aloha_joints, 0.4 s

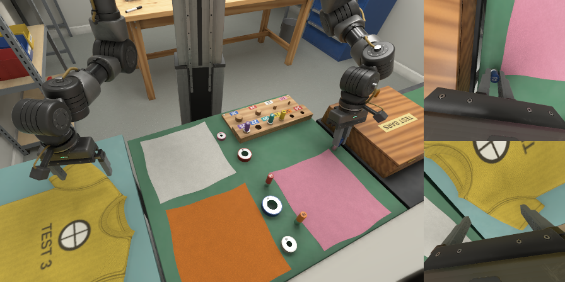R joints 2 0 18 100 -4 -102 -13, 409 -356 879, 0 0 -100, 0 -100 0, 110. L joints -14 32 5 101 -59 -58 78, 346 431 843, 25 6 -97, 23 -97 0, 16. Torso joints 946. Base. Camera 772 -69 1406, -64 10 -76, 12 99 2
[-0.237, 0.563, 0.092, 1.760, -1.032, -1.005, 1.367, 0.15, 0.034, -0.006, 0.308, 1.747, -0.076, -1.778, -0.233, 1.00, 0.946, 0.000, 0.000, 0.000]

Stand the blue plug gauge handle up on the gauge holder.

[-0.234, 0.567, 0.106, 1.782, -1.086, -1.011, 1.414, 0.10, 0.034, -0.006, 0.308, 1.747, -0.076, -1.778, -0.233, 1.00, 0.946, 0.000, 0.000, 0.000]
